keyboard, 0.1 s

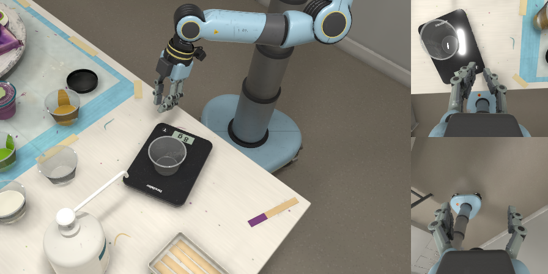R -171 657 1375, 0 100 0, -9 0 100, 104. L -29 784 687, -23 94 -25, -71 1 70, 18. Camera 907, 8 80 60, 99 -11 0

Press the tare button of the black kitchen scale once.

L> d3 r15 w6 z33
